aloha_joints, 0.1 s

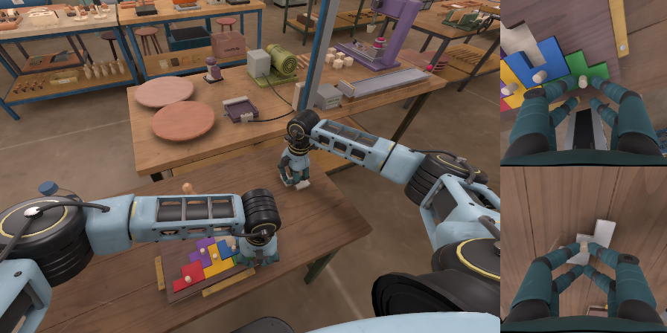R joints 49 54 -58 88 -113 85 17, 497 -327 30, 0 0 -100, -98 -18 0, 7, tips 18 -11 130, 19 12 130, -19 6 128, -19 -7 129. L joints 76 -6 -104 91 -104 78 -8, 302 -119 33, 0 0 -100, -32 -95 0, 19, tips 19 17 131, 19 -18 131, -19 -17 131, -19 17 131. Torso joints 575. Base. Camera 126 -31 604, 61 -24 -75, -37 -93 0
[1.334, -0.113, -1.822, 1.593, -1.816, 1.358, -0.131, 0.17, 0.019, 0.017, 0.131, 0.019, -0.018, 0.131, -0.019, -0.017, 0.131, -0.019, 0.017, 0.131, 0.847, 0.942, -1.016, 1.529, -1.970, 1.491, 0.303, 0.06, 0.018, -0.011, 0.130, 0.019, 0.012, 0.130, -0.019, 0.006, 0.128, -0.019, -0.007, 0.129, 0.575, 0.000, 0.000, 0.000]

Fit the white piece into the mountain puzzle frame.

[1.334, -0.113, -1.822, 1.594, -1.816, 1.358, -0.131, 0.17, 0.019, 0.017, 0.131, 0.019, -0.017, 0.131, -0.019, -0.017, 0.131, -0.019, 0.017, 0.131, 0.847, 0.942, -1.016, 1.529, -1.970, 1.491, 0.304, 0.00, 0.018, 0.004, 0.123, 0.019, -0.012, 0.118, -0.019, -0.013, 0.119, -0.019, 0.010, 0.118, 0.575, 0.000, 0.000, 0.000]
